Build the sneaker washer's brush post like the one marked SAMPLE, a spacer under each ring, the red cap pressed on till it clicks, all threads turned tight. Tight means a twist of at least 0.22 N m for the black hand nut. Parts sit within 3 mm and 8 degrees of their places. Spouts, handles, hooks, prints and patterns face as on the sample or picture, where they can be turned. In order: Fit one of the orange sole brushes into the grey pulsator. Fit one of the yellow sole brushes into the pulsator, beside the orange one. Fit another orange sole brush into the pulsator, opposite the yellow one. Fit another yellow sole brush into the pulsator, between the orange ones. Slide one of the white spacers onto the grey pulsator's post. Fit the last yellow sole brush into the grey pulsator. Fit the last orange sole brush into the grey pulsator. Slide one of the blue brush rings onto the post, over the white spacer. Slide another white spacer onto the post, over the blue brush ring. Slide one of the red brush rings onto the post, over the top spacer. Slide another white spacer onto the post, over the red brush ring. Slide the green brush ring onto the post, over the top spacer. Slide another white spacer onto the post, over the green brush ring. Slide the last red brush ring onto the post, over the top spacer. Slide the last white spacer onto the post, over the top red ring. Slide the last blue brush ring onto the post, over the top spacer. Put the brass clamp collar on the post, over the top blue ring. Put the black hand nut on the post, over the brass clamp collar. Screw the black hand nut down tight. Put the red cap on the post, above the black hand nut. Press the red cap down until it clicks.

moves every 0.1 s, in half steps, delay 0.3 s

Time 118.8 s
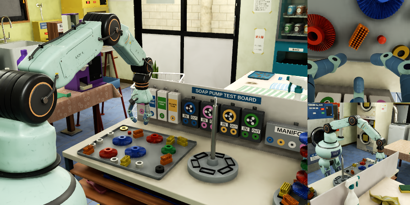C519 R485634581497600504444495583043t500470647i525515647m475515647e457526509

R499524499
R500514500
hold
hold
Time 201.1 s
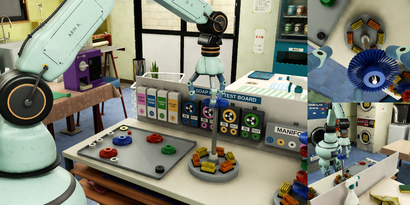C519 R545586505500600500590500456092t500446647i547527647m453527647e475489465

R497540500492500483500
R496546501489500475500
R496548501485500471500
R496550501486500472500
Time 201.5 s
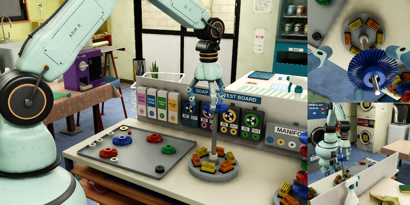C519 R545592505504600498589495455092t500446647i547527647m453527647e475490466

R497554500490500477500
R499564501494500487500
R500576500i490499500
R500584500
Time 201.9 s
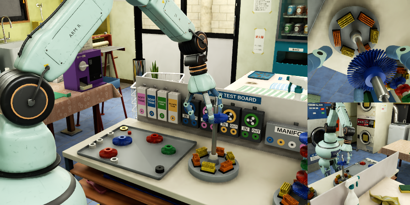C519 R545601505521597489587477457092t500446647i547527647m453527647e473491471

R500584500i490498499
R500578500
R500566500i489498499m509499499
R500548500
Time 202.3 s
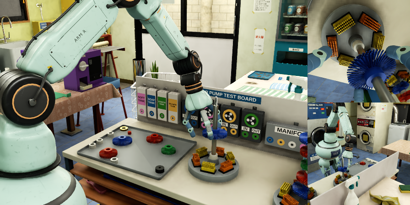C519 R545619505528595485585468458092t500446647i547527647m453527647e477498477

R499528501t500493500i496502500m504502500
R497512500t500489500i501505501m498505501
Ri503506501m497506501
Ri504505501m496505501
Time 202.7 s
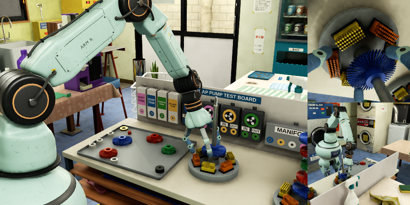C519 R545634505528595485585468458092t500446647i547527646m453527646e482507480

Ri505503500m495502500
Ri506500499m495500499
Rm496499499
hold
